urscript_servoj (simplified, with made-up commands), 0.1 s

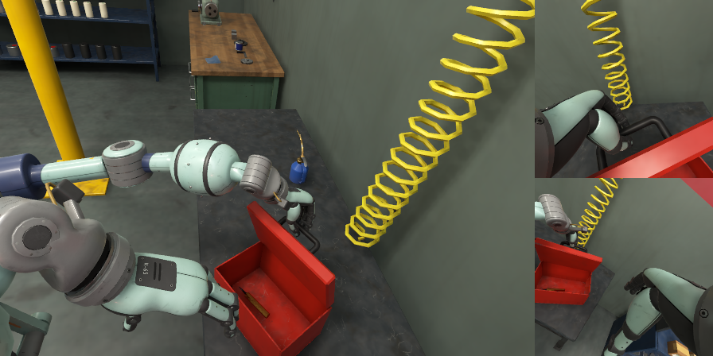R joints 144 41 -106 95 -78 84 -129, 525 -192 1404, 0 0 -100, 100 0 0, 96, tips 15 -12 123, 21 106 124, 4 106 125, -13 107 122. L joints 98 7 -78 40 56 -74 68, 799 90 1209, 15 -21 -97, -87 -48 -3, 8, tips 15 -34 124, 21 -58 126, 4 -56 126, -13 -58 122. Torso joints 478. Camera 554 -398 1808, 21 74 -64, 98 -19 10
right: servoj([2.5164, 0.7194, -1.8453, 1.6581, -1.3650, 1.4735, -2.2430])
right: rq_move(0)
right: set_thumb([0.015, -0.012, 0.123])
right: set_index([0.021, 0.106, 0.124])
right: set_middle([0.004, 0.106, 0.125])
right: set_ring([-0.013, 0.107, 0.122])
left: servoj([1.7103, 0.1155, -1.3610, 0.7058, 0.9758, -1.2919, 1.1920])
left: rq_move(232)
left: set_thumb([0.015, -0.034, 0.124])
left: set_index([0.021, -0.058, 0.126])
left: set_middle([0.004, -0.056, 0.126])
left: set_ring([-0.013, -0.058, 0.122])
set_torso([0.478])

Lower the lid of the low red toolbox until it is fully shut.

left: servoj([1.7105, 0.1151, -1.3608, 0.7042, 0.9761, -1.2913, 1.1911])
left: rq_move(247)
left: set_thumb([0.015, -0.038, 0.124])
left: set_index([0.021, -0.056, 0.125])
left: set_ring([-0.013, -0.055, 0.122])
